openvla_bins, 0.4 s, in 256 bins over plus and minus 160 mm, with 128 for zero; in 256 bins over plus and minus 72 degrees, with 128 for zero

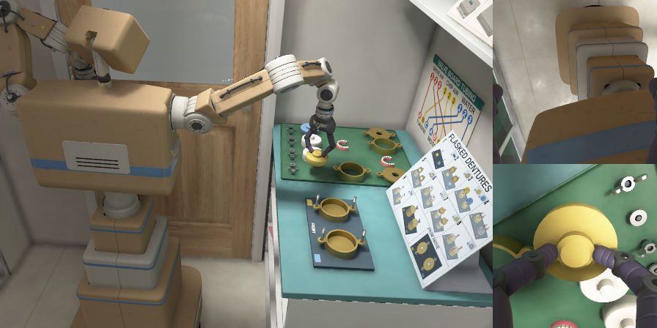R 255 -44 1476, -4 82 57, -83 -35 44, 29, tips 0 -23 146, 0 23 146. L -549 -177 1480, -4 82 57, 100 7 -3, 126, tips 0 75 146, 0 -74 147. Base. Camera 895, 4 -82 -57

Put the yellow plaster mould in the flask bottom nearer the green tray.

136 149 71 128 128 128 29 128 128 128 128 128 128 128 128 128 128 128 128 255 128 128 128 128 128 128 128 128 128
